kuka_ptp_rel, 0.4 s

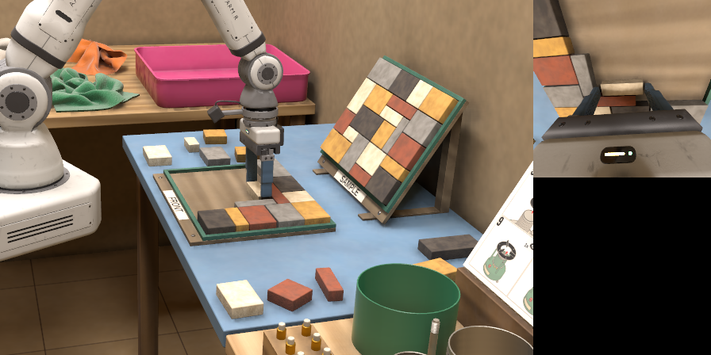R joints 30 28 122 -10 30 3, 433 -235 38, -3 -8 -100, 41 91 -9, 81. Torso joints 423. Camera -619 -1353 661, 64 67 -37, 73 -68 5

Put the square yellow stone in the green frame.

PTP_REL {A1 1.31, A2 -0.04, A3 -0.10, A4 -0.44, A5 0.03, A6 -0.93}
